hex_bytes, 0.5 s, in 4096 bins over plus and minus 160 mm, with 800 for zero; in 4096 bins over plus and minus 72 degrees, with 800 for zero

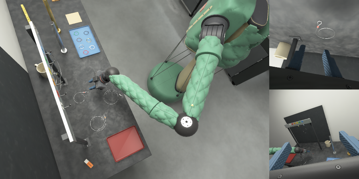R 120 471 1151, -66 7 -75, -74 12 66, 110. L -135 1072 407, -66 74 -9, 14 0 -99, 40. Camera 1198, 14 93 34, 99 -15 0

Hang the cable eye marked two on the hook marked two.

7FA8147FB8008008000009CA815A8D7FD801807A25
